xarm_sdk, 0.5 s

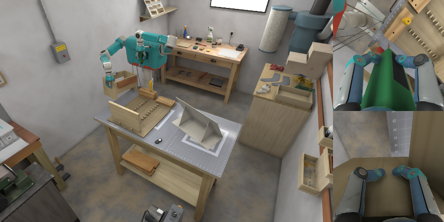R 557 -56 1126, 6 2 -100, 80 59 6, 22, tips 0 -17 121, 18 0 122, 0 18 123, -19 0 122. L 318 160 1379, 1 -2 -100, 12 99 -2, 35, tips 0 25 121, 25 0 122, 0 -23 121, -23 0 121. Base. Camera 1677 1205 2123, -67 -38 -63, -49 87 0
right.set_servo_cartesian([556.8, -56.3, 1126.4, 176.4, 0.9, 126.5])
right.set_gripper_position(146)
right.move_thumb(0.0, -17.4, 121.4)
right.move_index(18.2, 0.0, 122.4)
right.move_middle(0.0, 17.7, 122.5)
right.move_ring(-18.5, 0.0, 122.0)
left.set_servo_cartesian([318.1, 160.4, 1378.6, -178.8, 0.9, 173.4])
left.set_gripper_position(235)
left.move_thumb(0.0, 24.8, 121.4)
left.move_index(24.9, 0.0, 121.8)
left.move_middle(0.0, -23.4, 121.1)
left.move_ring(-23.4, 0.0, 121.2)
base.move(0.0, 0.0, 0.0)

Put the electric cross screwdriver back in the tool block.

right.set_servo_cartesian([555.9, -55.8, 1129.4, 177.0, -0.3, 125.8])
right.set_gripper_position(47)
right.move_thumb(1.0, 13.6, 94.5)
right.move_index(-22.8, -4.0, 81.4)
right.move_middle(3.0, -17.3, 97.0)
right.move_ring(18.5, -5.0, 92.5)
left.set_servo_cartesian([317.7, 160.7, 1379.6, -178.8, 0.9, 173.4])
left.set_gripper_position(137)
left.move_thumb(0.0, -6.1, 100.7)
left.move_index(-17.2, 0.0, 88.7)
left.move_middle(0.0, 16.5, 90.2)
left.move_ring(16.5, 0.0, 89.4)
base.move(0.2, -1.7, 1.6)
